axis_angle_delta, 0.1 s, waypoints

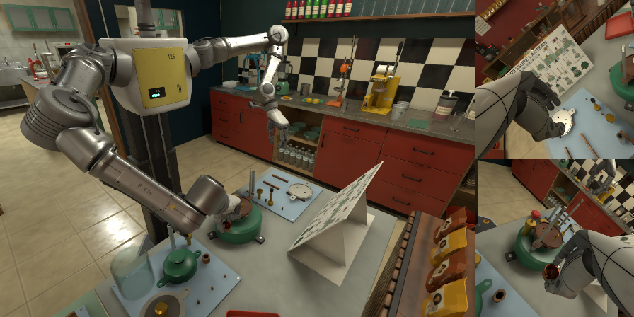R 597 -138 165, 0 0 -100, -25 97 0, 15, tips 15 29 134, 17 73 135, 7 48 68, -11 47 60. L 493 293 271, -1 -1 -100, -98 18 0, 33, tips 15 -26 134, 26 -75 135, 7 -75 135, -11 -44 71. Base. Camera 980 -506 700, -59 65 -48, 74 67 0

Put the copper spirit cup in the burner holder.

right position: 0.7 -1.9 -2.2; rotation: -0.44 0.64 -0.63 0.7; gripper: 0.1; thumb: 0.1 1.3 -0.3; index: 0.2 -1.3 -0.3; middle: 0.0 0.0 0.0; ring: 0.0 -0.1 0.0
left position: 0.0 0.0 0.0; rotation: 0.16 0.06 0.99 0.2; gripper: 3.3; thumb: 0.0 0.1 0.0; index: 0.0 0.1 0.0; ring: 0.0 0.0 0.0
base: 0.0 0.0 0.0
